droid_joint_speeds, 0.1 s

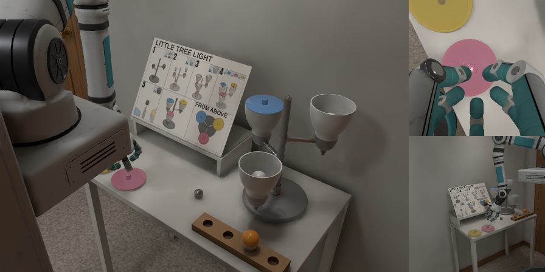R joints -31 64 123 -1 -35 110, 435 226 105, 39 24 -89, 23 -96 -16, 33, tips 0 -24 147, 23 -7 147, 15 20 147, -15 20 147, -23 -8 146. Torso joints 870. Base. Camera -235 -526 845, 69 46 -55, 56 -83 0

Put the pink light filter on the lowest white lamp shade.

[-0.02, 0.06, -0.58, 0.02, 1.30, 0.00, 0.79, 0.000, 0.000, 0.000, 0.000, 0.000, 0.000, 0.000, 0.000, 0.000, 0.000, 0.000, 0.000, 0.000, 0.000, 0.000, 0.000, 0.000, 0.000, 0.00]
